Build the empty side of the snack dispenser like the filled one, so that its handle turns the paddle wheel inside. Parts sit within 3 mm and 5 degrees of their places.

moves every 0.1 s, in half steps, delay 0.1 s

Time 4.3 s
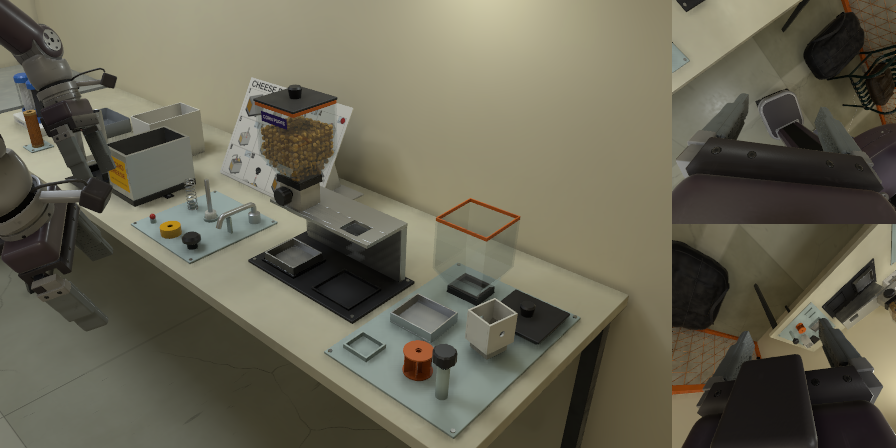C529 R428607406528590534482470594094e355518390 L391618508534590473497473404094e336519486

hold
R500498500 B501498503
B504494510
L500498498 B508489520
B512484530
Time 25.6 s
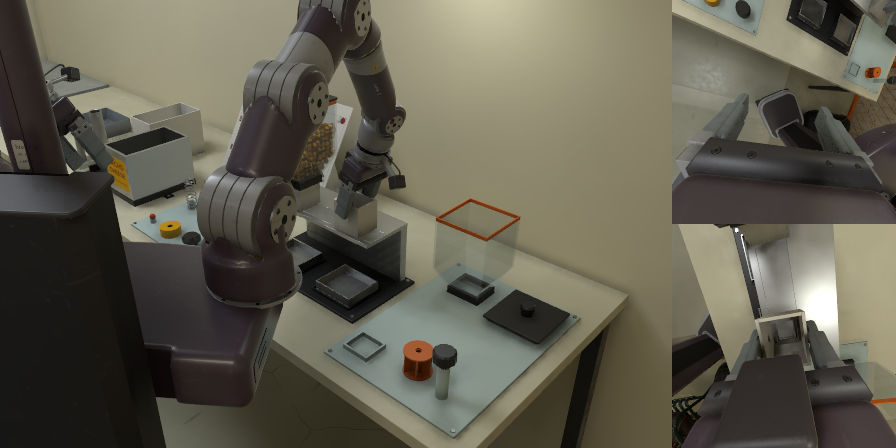C529 R505652540477594523571500570062e498546486 L385618518541590512577473442094e371518462

R500498498
hold
hold
hold
hold
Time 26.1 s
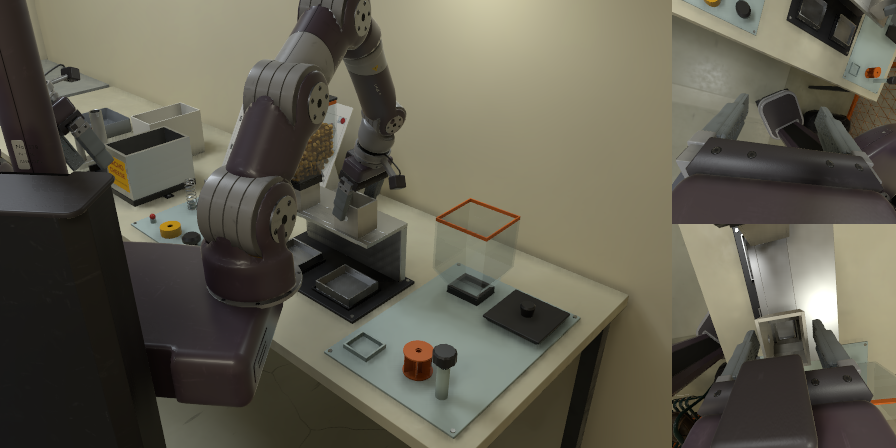C529 R506652540477595523571500571078e498546486 L385618518541590512577473442094e371518462

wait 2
R502486496
R505472490
R513450479498500498500
R518438467494498494500
R520450444485498483500
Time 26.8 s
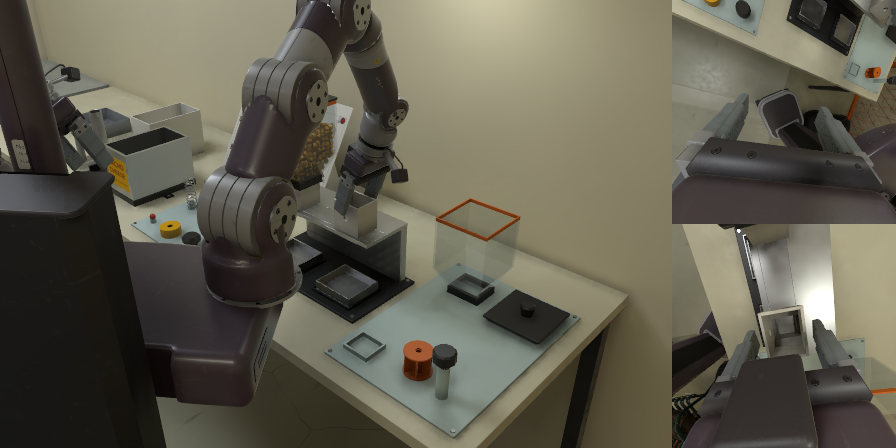C529 R507647538477595523571500570078e497542482 L385618519541590512577473442094e371518462

R518478419472500474500
R515514403466500466500
R513546397461500463460
R511564399459500461460
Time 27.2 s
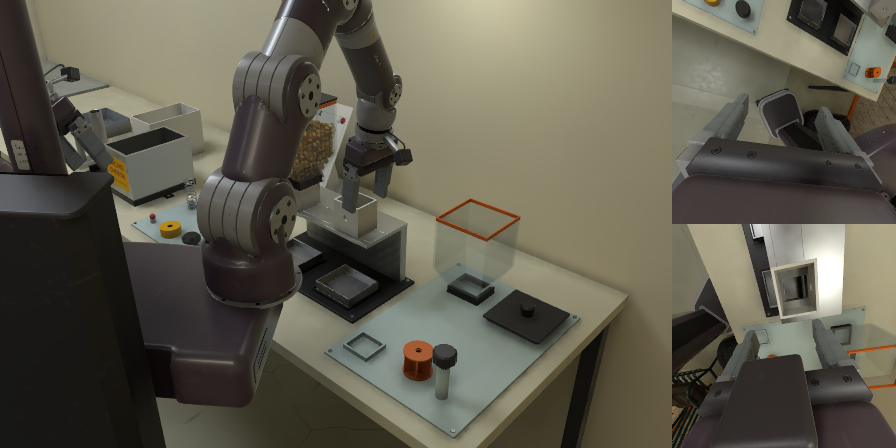C529 R511642523493600507571500571078e493535476 L385618518541590512577473442094e371518462

R511572405459498459460
R514576411459498459474
R514578415461498459500
R518580421461498459500
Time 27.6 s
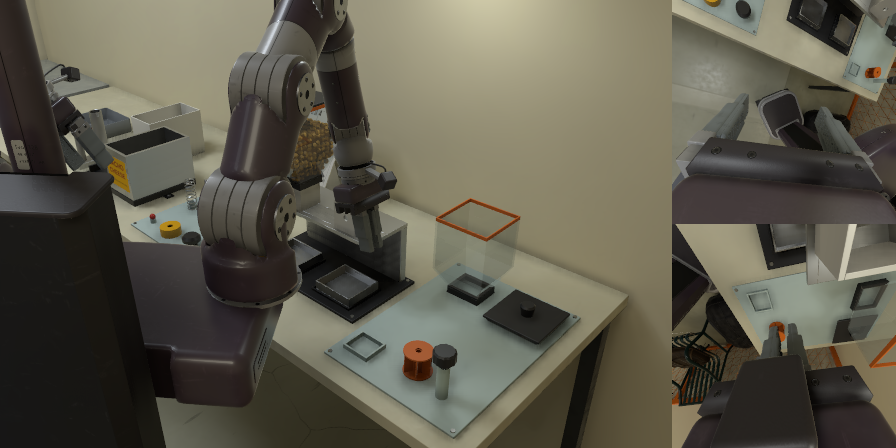C529 R514657503520596479571501571012e490542484 L385618519541590512577473442094e371518462

R521582424461498459500
R523582434465498462500
R524578442472498468500
R521564456482498479500
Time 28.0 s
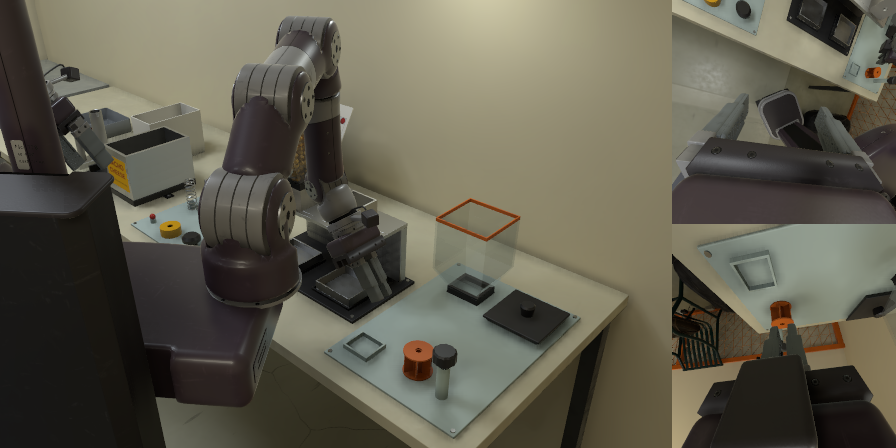C529 R518674488545577455571501571012e487563498 L385618519541590512577473442094e371518462

R518548467491500489500
R513528479
R509514487
R504506494
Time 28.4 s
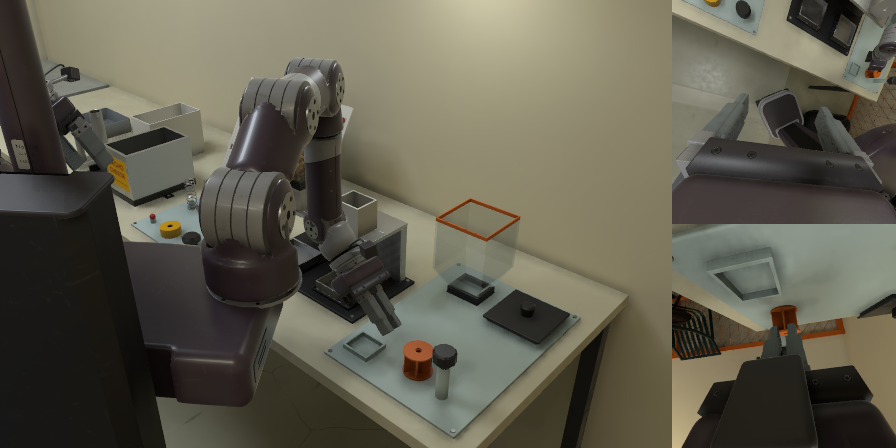C529 R522685481552568448571500571012e489578502 L385618518541590512577473442094e371518461

hold
hold
hold
hold
R502502496
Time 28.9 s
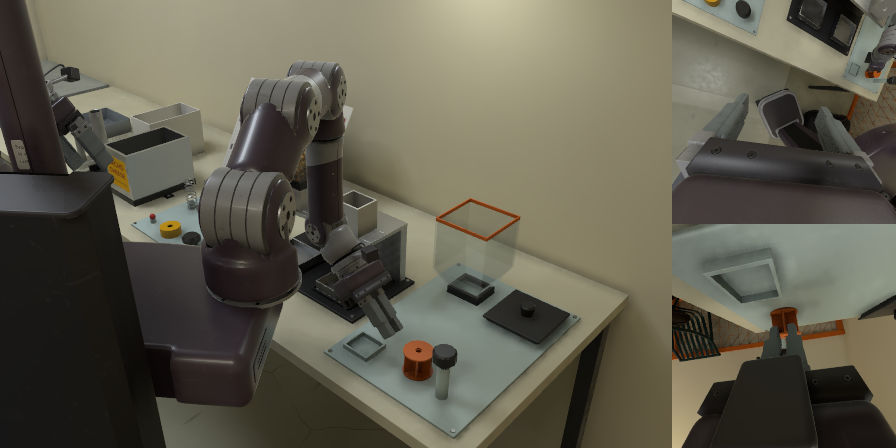C529 R523686480552568448571500571012e489578502 L385618519541590512577473442094e371518462

R505508492500498500500
R511516485
R515520481
R519522481
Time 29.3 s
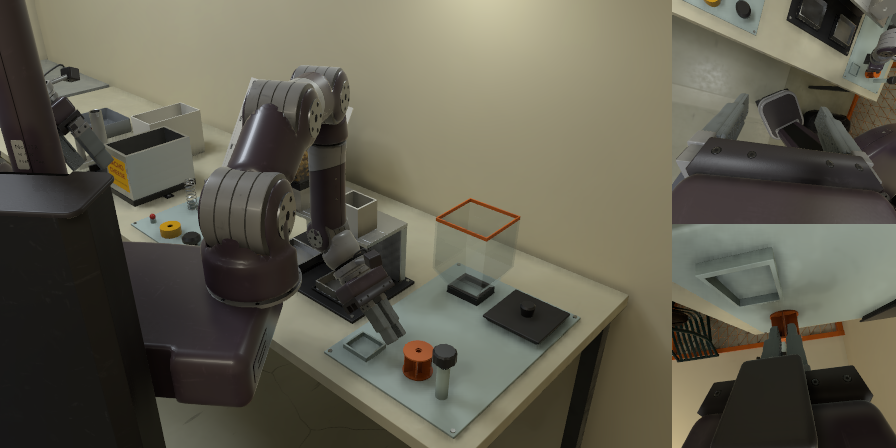C529 R524689478552568449570500571012e491580502 L385618519541590512577473442094e371518462

R519524481
R515520483
R511516485
R507510489
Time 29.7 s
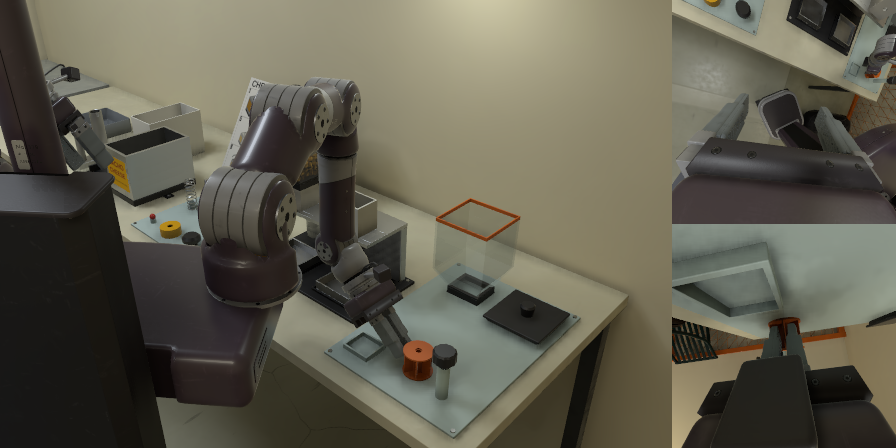C529 R528693475552568449570500571012e495585501 L385618518541590512577473442094e371518462

R506506494
hold
hold
R498498498500500500488
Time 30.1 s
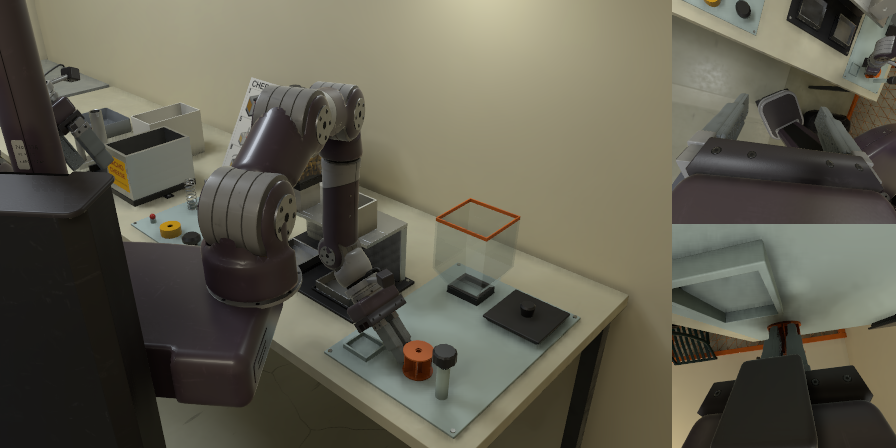C529 R529695474552568449570500571012e497587501 L385618518541590512577473442094e371518462

hold
R500500498
R502500498
hold
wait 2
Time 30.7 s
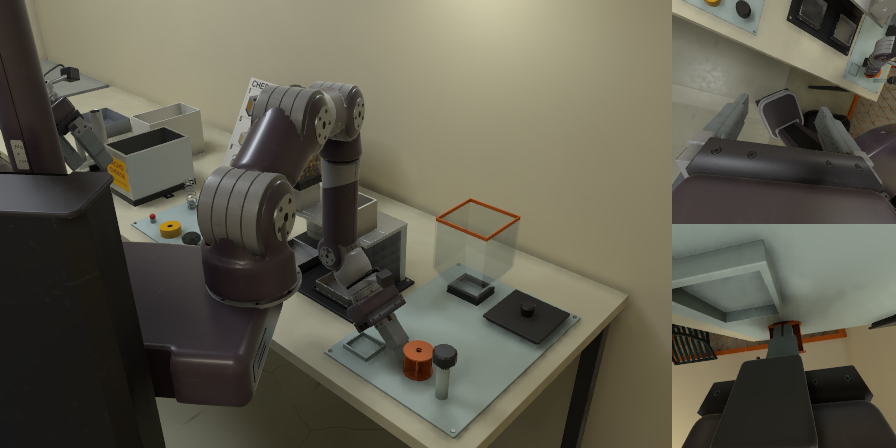C529 R529695474552568449570500571001e497587501 L385618518541590512577473442094e371518462

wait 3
R500492498
R500482498502500500500
R500462502508502497500
R499440508518506493500
R498418522535514486500
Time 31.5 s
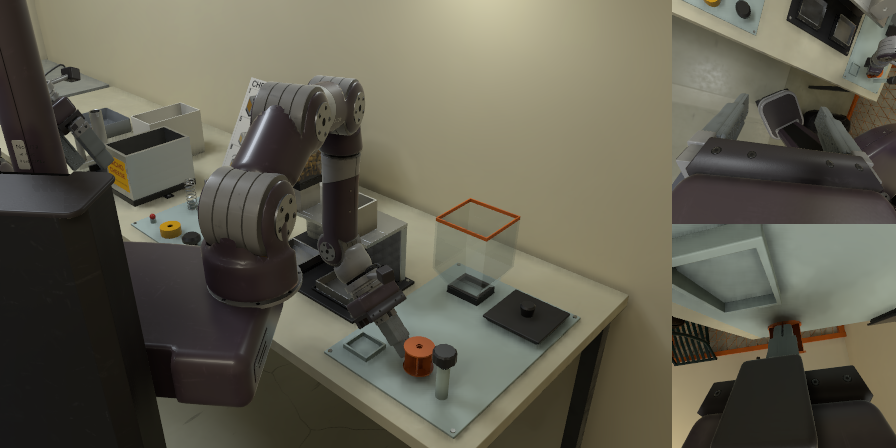C529 R529691474553569450570498571001e496582500 L385618519541590512577473442094e371518462

R497404536551524480500
R495398548563530478500
R494398557569532479500e470386444 Le500500500
R492402563571534485500
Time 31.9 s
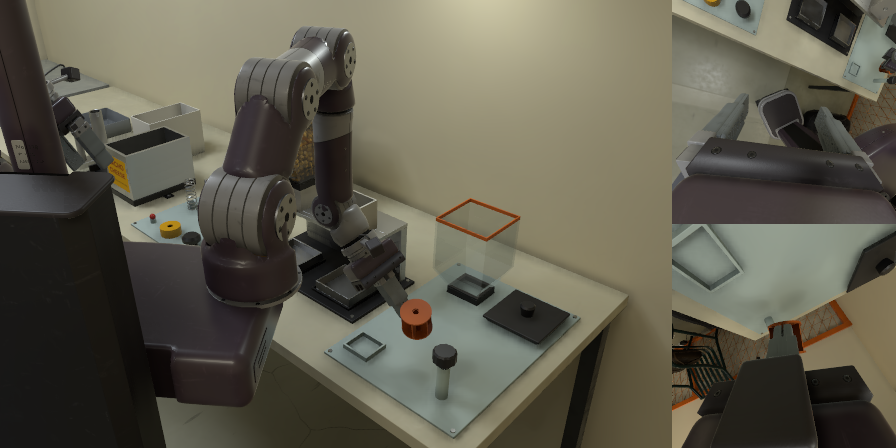C529 R528672482556576467577467554001e492560491 L385618518541590512577473442094e371518462

R491402569571536489500
R489404573570538495500
R485406577570538499500
R482410581573538505500
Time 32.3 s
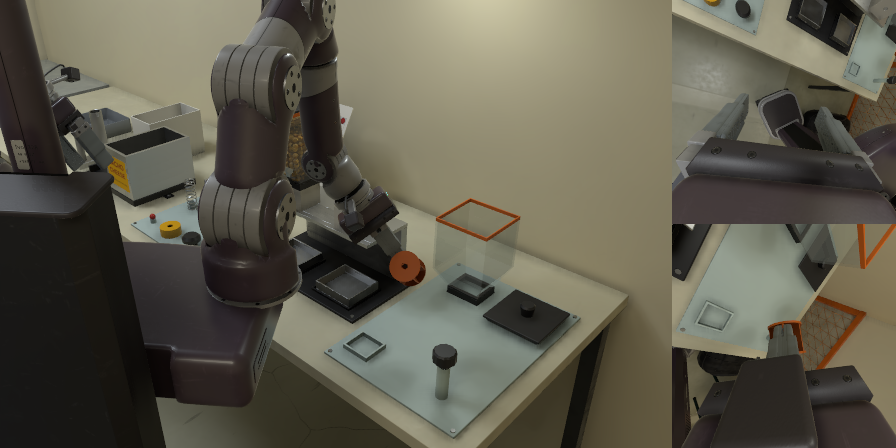C529 R526652496558582494582443510001e485540477 L385618518541590512577473442094e371518462

R478414586573536509500
R472420592571536513500
R467428597570536519500
R459444599568534523500
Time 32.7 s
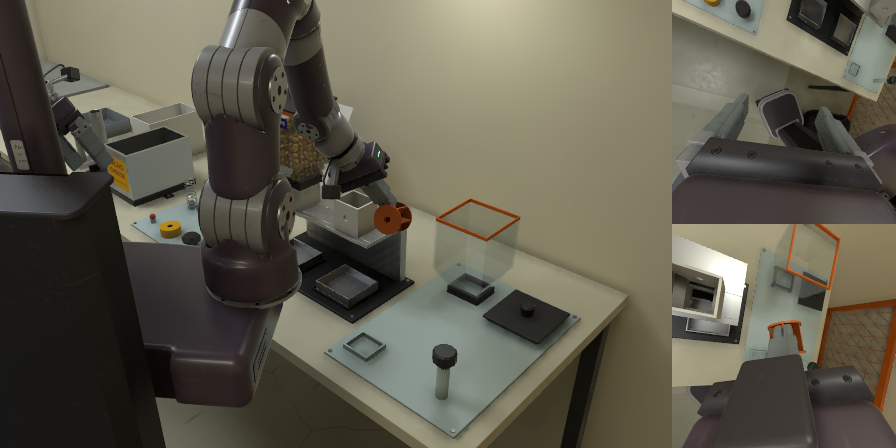C529 R522634514555581522580456460001e478531464 L385618518541590512577473442094e371518462

R453460600564530524500
R452484588550522521500
R455504569533514516500
R469518544517506509500
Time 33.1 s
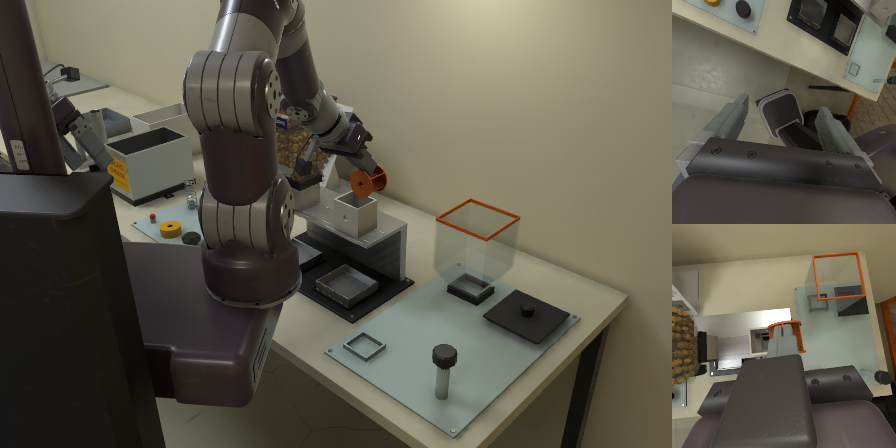C529 R512626533550575544572492431001e475533461 L385618518541590512577473442094e371518462

R483522521
R492518507
R496510500
R500504498502500500500
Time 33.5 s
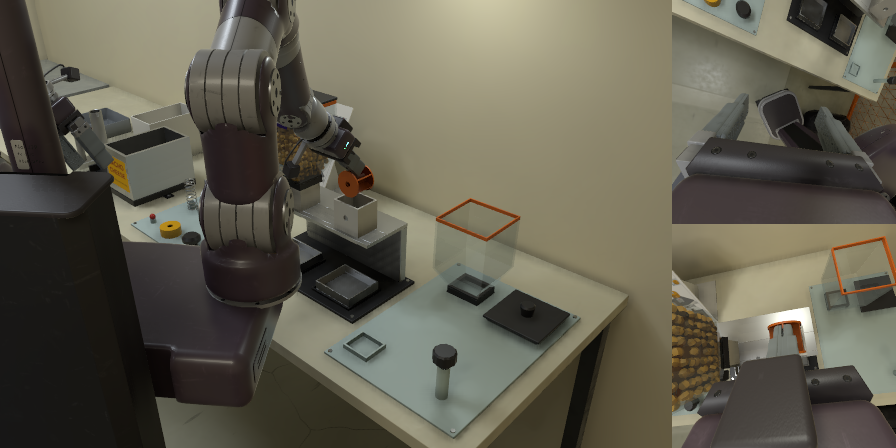C529 R508630540549573547570499429001e473537465 L385618519541590512577473442094e371518462

hold
R500498498
hold
hold
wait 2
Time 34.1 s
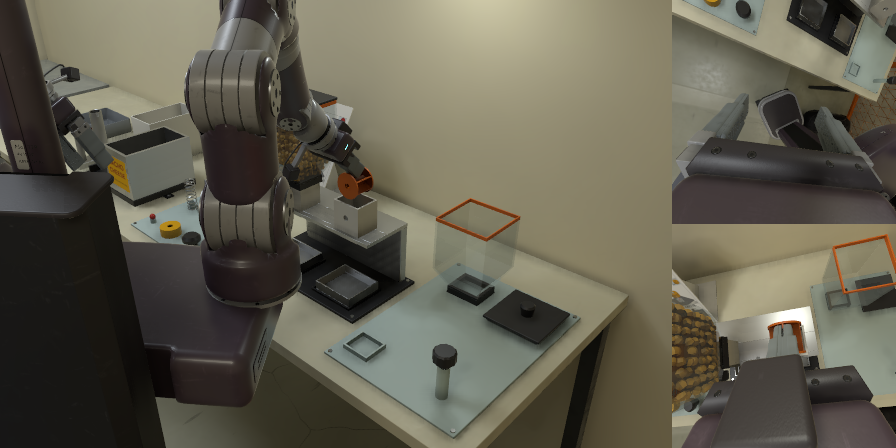C529 R508631540549573548570500429001e473538465 L385618519541590512577473442094e371518462

hold
R502498498
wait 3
R500502496
R500506496
R500510498
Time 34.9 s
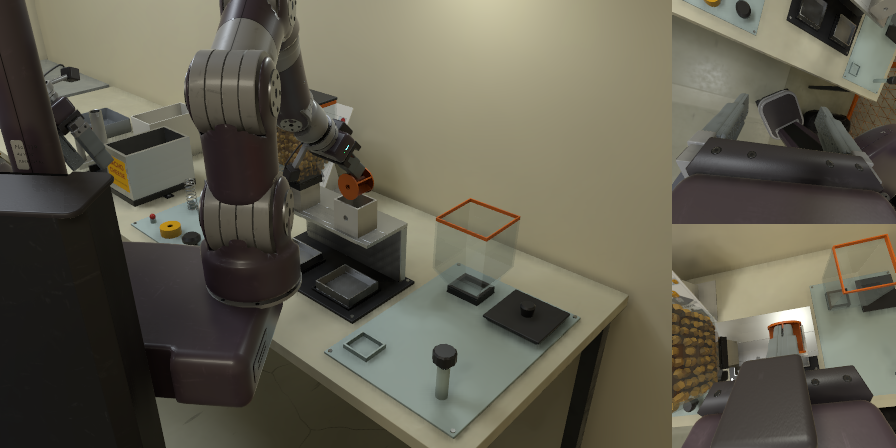C529 R508632540549573548570500429001e473538465 L385618519541590512577473442094e371518462

R500514498
R498520498
R498524498
R500530496e503520514
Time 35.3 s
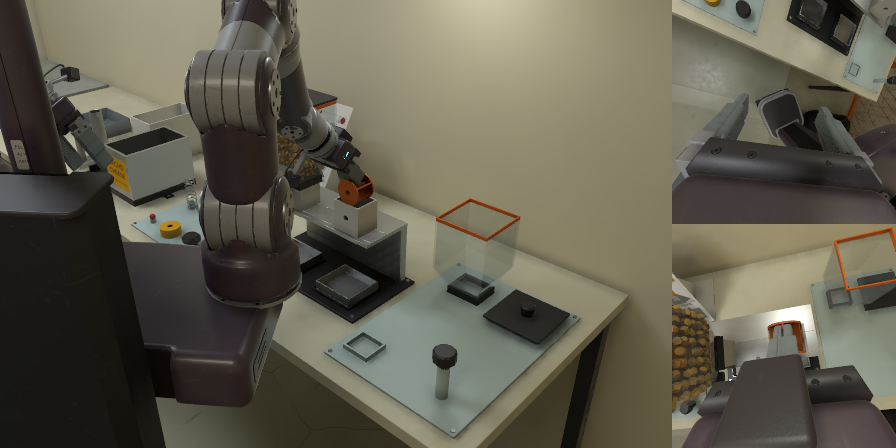C529 R508635540549573548570500429001e474541466 L385618519541590512577473442094e371518462

R500534498e503518518
R500536498e503524516 Le498500500
R500536498
R500530496
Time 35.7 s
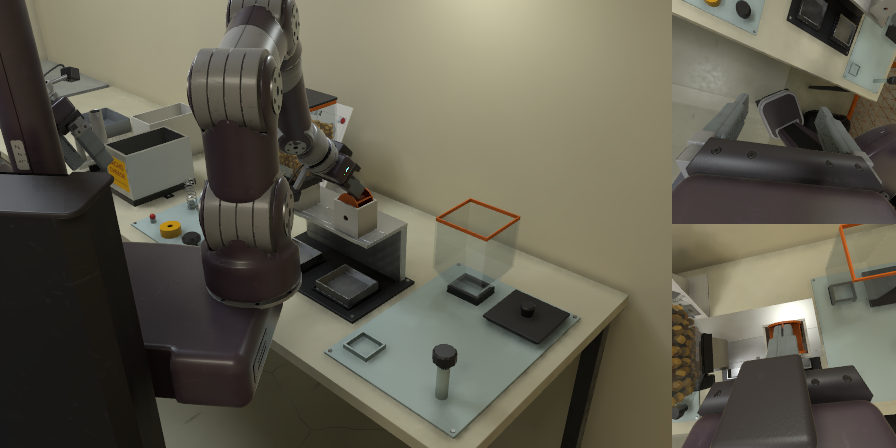C529 R508643540549573548570500429001e474545470 L385618519541590512577473442094e371518462

R500526496
R500518496
R500510498
hold
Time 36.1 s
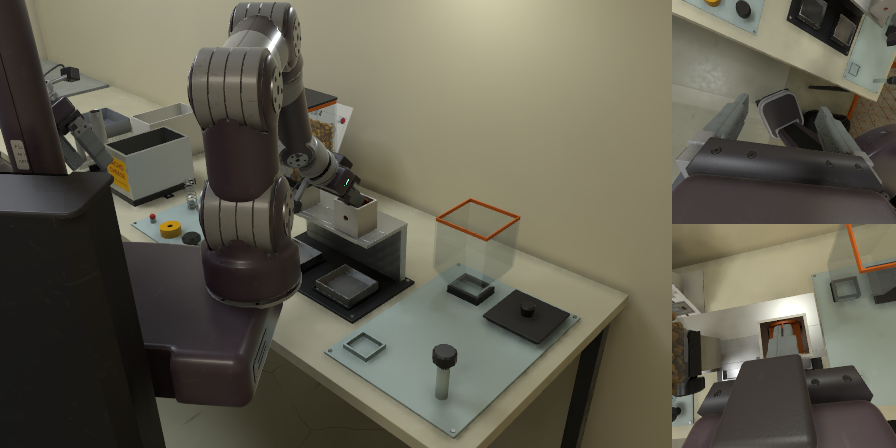C529 R508648540549573548570500429001e474550471 L385618519541590512577473442094e371518462

hold
hold
R500498496500500500510
R500498496500500500508
R500496498
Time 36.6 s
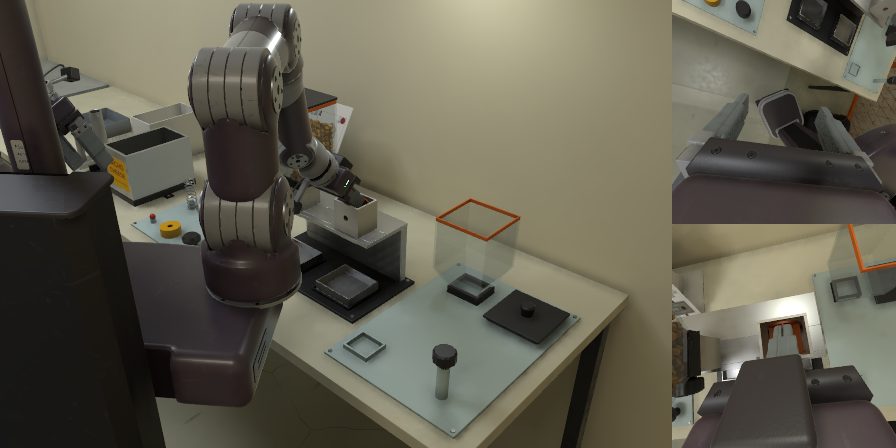C529 R508649540549573548570500429010e474550472 L385618519541590512577473442094e371518462

hold
R500498498
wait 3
R493490492
R487480483
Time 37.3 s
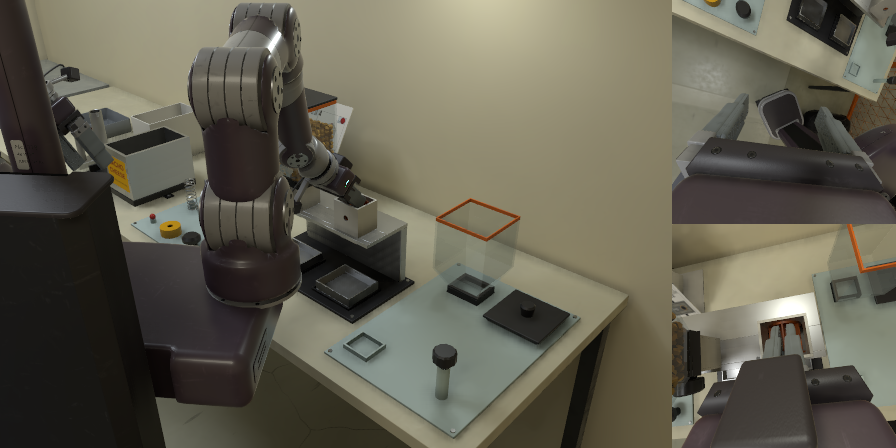C529 R508648540549573548570500429008e474550472 L385618519541590512577473442094e371518462

R484464469500498500500
R487454453498498502500
R503456426488506505500e501438460 Le502500500
R525466402479516510500e510428473 Le500502500
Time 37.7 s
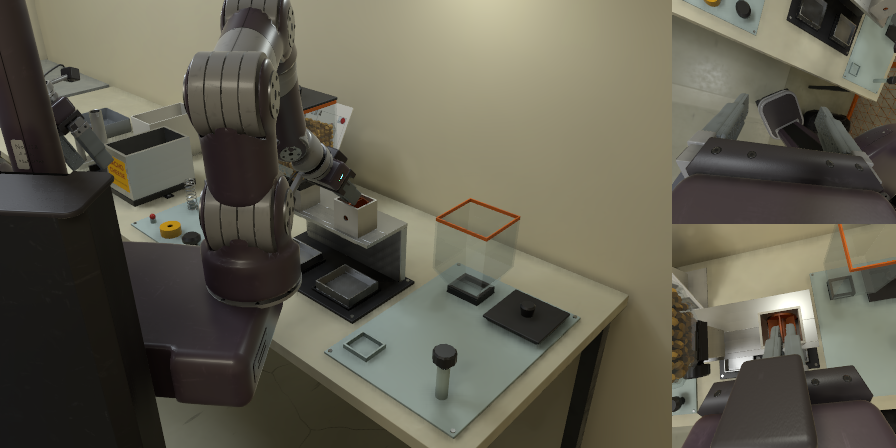C529 R505642534548573548571500430008e473544465 L385618519541590512577473442094e371518462

R544480385471526516500
R553492376467534522500
R555504374468540530500
R553512372472542536540
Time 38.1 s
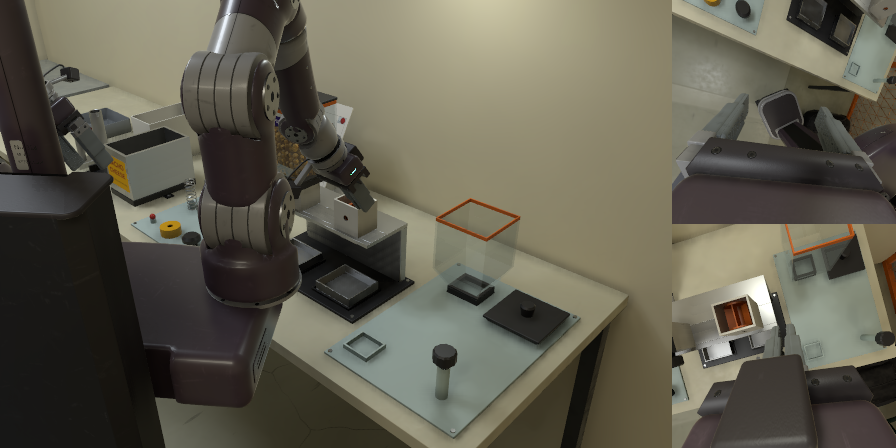C529 R512637511545585527560494420008e476530459 L385618518541590512577473442094e371518462

R553518376477544538540
R554524378483544539540
R554530386494542532513
R559536392504542522500
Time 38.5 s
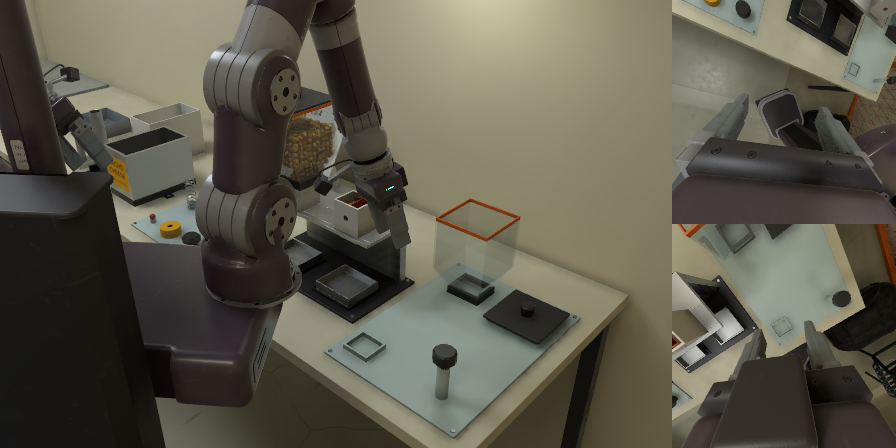C529 R524641486524597502535493407057e489524458 L385618519541590512577473442094e371518462

R559544396509538513500
R555552400509534509500
R548560414505526510500
R537564431499518512500
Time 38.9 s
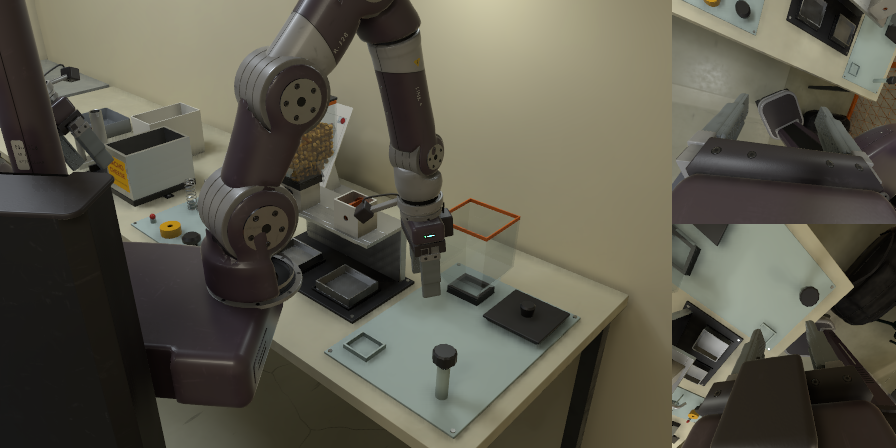C529 R535650465511599503510502401060e507529451 L385618518541590512577473442094e371518462

R525560454497512514500
R510550475495508512500
R501532488496504506500
R498516496
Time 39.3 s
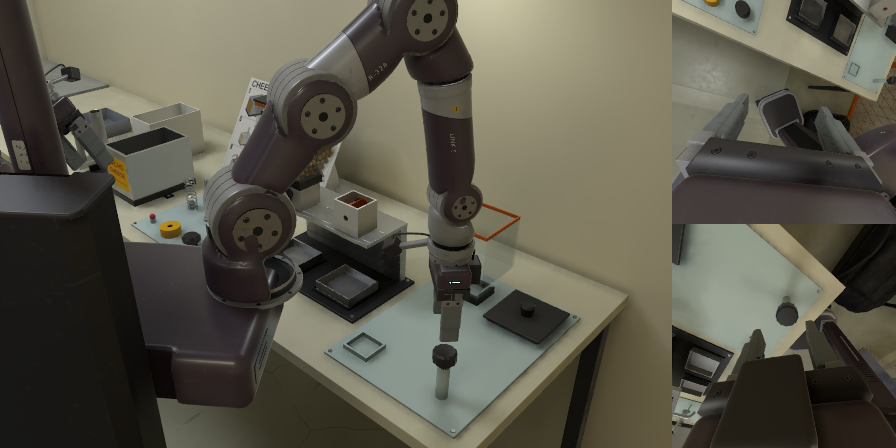C529 R541663455501600501500501400060e522539448 L386617518541590512577473442094e371518462

R500506498
hold
R500498498500500500500
hold
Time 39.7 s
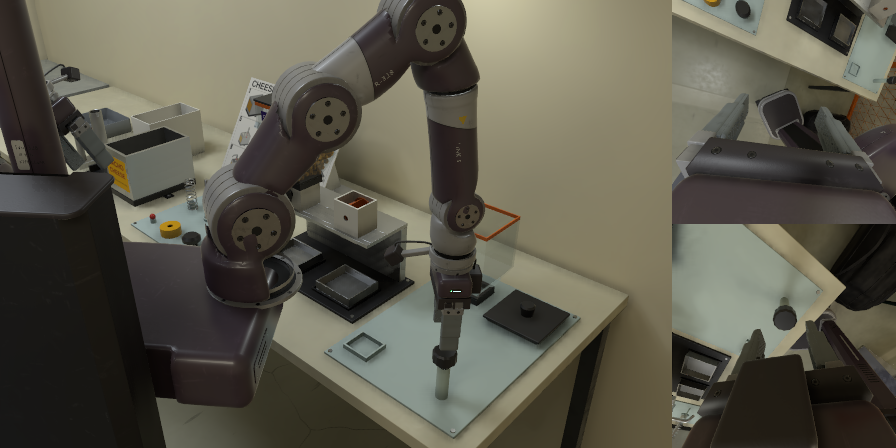C529 R541666454500600500499500400060e524541449 L385618518541590512577473442094e371518462

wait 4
R496500500
hold
R496498500
hold
